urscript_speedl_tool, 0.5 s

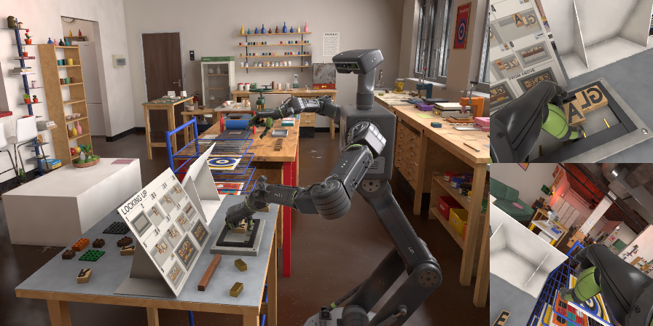R 38 337 1770, -51 86 1, -86 -51 8, 37, tips 15 11 124, 15 82 126, 6 44 74, -10 40 66, -22 40 59. L -38 618 1352, 3 92 39, 99 3 -15, 38, tips 15 -10 125, 15 -82 126, 6 -44 68, -10 -41 59, -22 -41 54. Base. Camera 657, -1 26 96, 100 2 0

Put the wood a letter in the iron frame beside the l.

speedl(in_tool([-0.001, 0.000, 0.000, 0.00, 0.00, 0.00]), a=5) # right
rq_move(157) # right
set_thumb([0.000, 0.000, 0.000]) # right
set_index([0.000, 0.000, 0.000]) # right
set_middle([0.000, 0.000, 0.000]) # right
set_ring([0.000, 0.000, 0.000]) # right
set_little([0.000, 0.000, 0.000]) # right
speedl(in_tool([0.002, -0.014, -0.011, 0.24, 0.00, 0.09]), a=5) # left
rq_move(159) # left
set_thumb([0.001, -0.008, 0.000]) # left
set_index([0.001, 0.007, 0.000]) # left
set_middle([0.000, -0.001, 0.007]) # left
set_ring([0.000, 0.000, 0.007]) # left
set_little([0.000, 0.001, 0.007]) # left
set_base([0.000, 0.000, 0.000])
